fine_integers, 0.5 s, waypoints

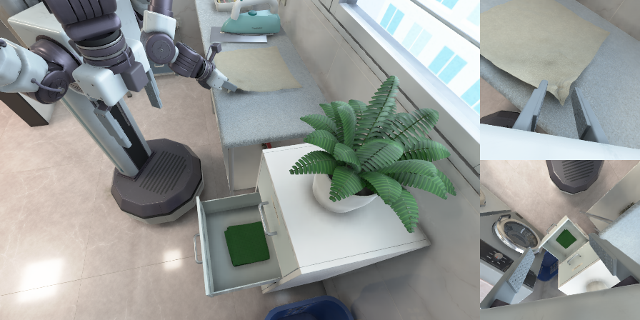R 405 -257 630, 0 0 -100, 0 100 0, 104. L 445 143 439, 39 60 -69, 84 -55 0, 43. Camera 694 -490 962, -17 53 -83, 94 33 2
40489,-25722,62970,0,-31413,-39,10400,44465,14310,43893,-22776,-12310,-9670,4287

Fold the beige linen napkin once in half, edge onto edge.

40504,-25723,62951,3,-31416,-33,10399,44007,12256,44858,-24129,-12438,-8328,4351
